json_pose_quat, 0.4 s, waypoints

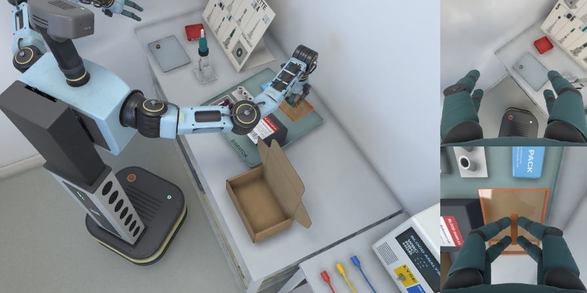R 508 -551 110, -2 -1 -100, 89 -45 -1, 7, tips 19 -11 130, 19 13 131, -19 12 130, -19 -11 130. L 462 161 291, 59 12 -80, 20 -98 0, 108, tips 19 62 131, 19 -62 131, -19 -62 131, -19 62 131. Base. Camera -368 -699 1174, 45 24 -86, 47 -88 0
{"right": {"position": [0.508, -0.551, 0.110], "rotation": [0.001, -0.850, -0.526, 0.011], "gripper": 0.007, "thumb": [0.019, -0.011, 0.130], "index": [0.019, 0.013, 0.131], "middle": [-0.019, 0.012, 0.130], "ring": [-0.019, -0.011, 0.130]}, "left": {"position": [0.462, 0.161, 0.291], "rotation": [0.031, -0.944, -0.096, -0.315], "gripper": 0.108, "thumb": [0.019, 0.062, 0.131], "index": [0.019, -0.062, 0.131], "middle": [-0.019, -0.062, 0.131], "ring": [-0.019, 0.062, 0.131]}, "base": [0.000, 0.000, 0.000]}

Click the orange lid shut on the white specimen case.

{"right": {"position": [0.470, -0.458, 0.130], "rotation": [-0.004, -0.850, -0.526, -0.003], "gripper": 0.000, "thumb": [0.019, -0.003, 0.127], "index": [0.019, 0.000, 0.125], "middle": [-0.019, 0.000, 0.125], "ring": [-0.019, 0.002, 0.125]}, "left": {"rotation": [0.031, -0.945, -0.091, -0.313], "thumb": [0.019, 0.062, 0.132], "index": [0.019, -0.063, 0.132], "middle": [-0.019, -0.063, 0.131]}}
